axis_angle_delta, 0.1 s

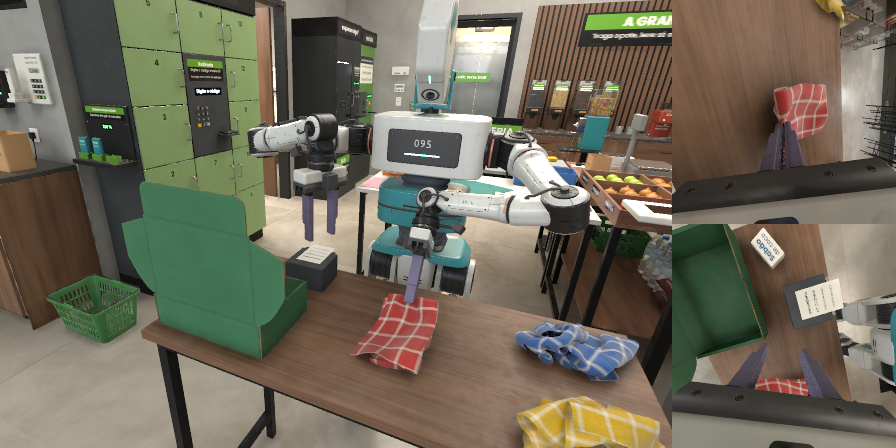R 428 -178 202, 0 0 -100, -91 41 0, 60. L 408 60 64, 58 1 -81, 81 2 58, 4. Base. Camera 1186 205 558, -85 -38 -36, -42 91 2

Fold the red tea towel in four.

right position: 0.0 0.0 0.0
left position: -1.5 -0.1 -1.0; rotation: 0.09 -1.00 0.00 1.6; gripper: 0.0
base: 0.0 0.0 0.0
